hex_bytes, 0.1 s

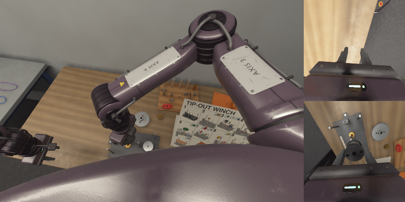R -103 574 158, 0 100 0, 39 0 92, 58. L -448 652 98, 0 100 0, -9 0 -100, 39. Base. Head -10 60. Camera 1615, 0 87 50, 100 0 0

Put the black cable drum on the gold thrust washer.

8417D88628008008009107F9804803800800800A5B800800800800800
